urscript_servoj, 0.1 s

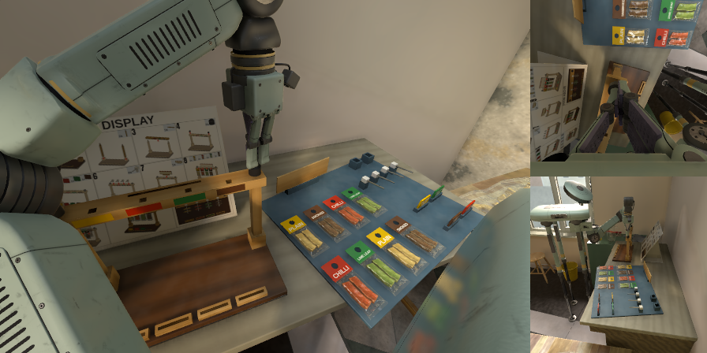R joints -14 119 58 97 55 114 -4, 510 -277 277, 0 -1 -100, -100 9 0, 0. Torso joints 608. Base. Head -40 36. Camera 223 -56 494, 62 -52 -59, -64 -76 0
servoj([-0.2441, 2.0712, 1.0075, 1.6849, 0.9529, 1.9869, -0.0667])
rq_move(255)
set_torso([0.608])
set_base([0.000, 0.000, 0.0000])
set_head([-0.7005, 0.6282])

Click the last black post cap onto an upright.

servoj([-0.2472, 2.0605, 1.0152, 1.7022, 0.9595, 1.9751, -0.0704])
